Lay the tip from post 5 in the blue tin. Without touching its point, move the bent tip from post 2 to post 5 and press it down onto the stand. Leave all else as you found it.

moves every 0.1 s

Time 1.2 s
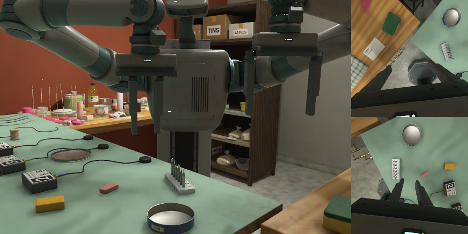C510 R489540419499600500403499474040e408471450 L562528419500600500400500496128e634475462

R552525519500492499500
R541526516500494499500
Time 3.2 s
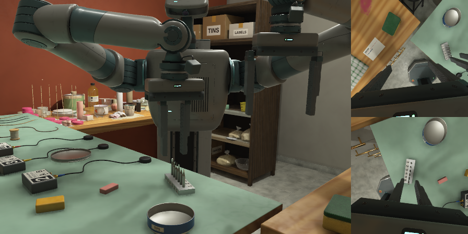C510 R502553424500600500405500468035e420476442 L562528419500600500400500496128e634475462

R500506501e501502499
R501513501500500500493
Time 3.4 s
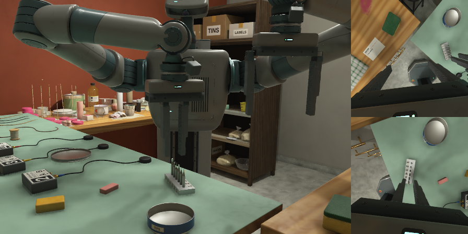C510 R502554424500600500406500467020e420477442 L562528419500600500400500496128e634475462

R501519502
R500521501500500500496
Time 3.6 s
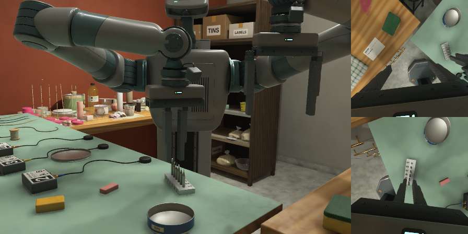C510 R503557424500600500405500468016e420478442 L562528419500600500400500496128e634475462

R500519501
R499516501
